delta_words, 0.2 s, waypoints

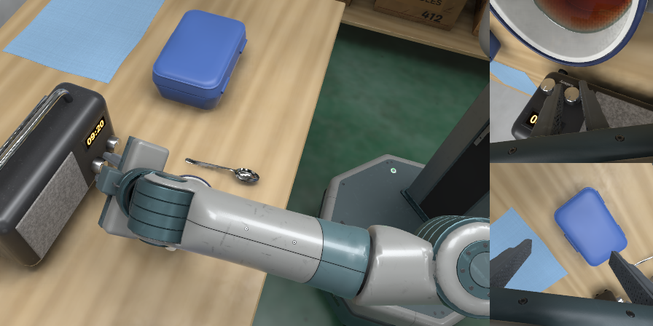R -77 446 721, 0 100 0, 47 0 -88, 128. L -177 627 389, -46 65 60, -30 53 -80, 27. Camera 1483, 6 83 55, 100 -7 0

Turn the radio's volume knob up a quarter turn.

R right 0 tipaway 0 L right 0 tipnear 10 tipleft 4 close 3
